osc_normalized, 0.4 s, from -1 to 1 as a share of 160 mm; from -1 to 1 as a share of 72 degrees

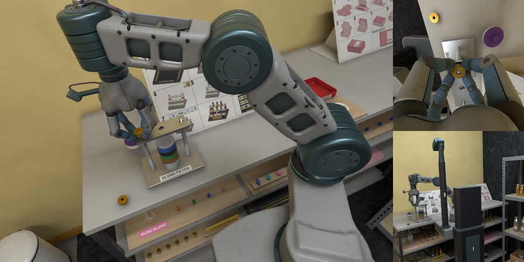R 400 315 183, 0 0 -100, 74 -67 0, 27, tips 0 -21 158, 22 0 158, 0 24 158, -24 0 157. Base. Camera -35 208 553, 72 -7 -69, -20 -97 -11

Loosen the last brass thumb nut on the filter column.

[-0.001, 0.002, 0.004, -0.004, -0.002, 0.648, 0.91, 0.000, 0.042, -0.025, -0.070, 0.000, -0.037, 0.000, -0.060, -0.029, 0.063, 0.000, -0.031, 0.000, 0.000, 0.000]
